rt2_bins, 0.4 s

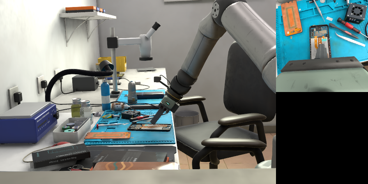R 384 -585 831, 59 -9 -80, -15 -99 0, 0. Camera 344 693 1195, 8 -98 -19, -100 -7 -4

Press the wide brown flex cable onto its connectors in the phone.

0 114 153 164 129 133 128 179
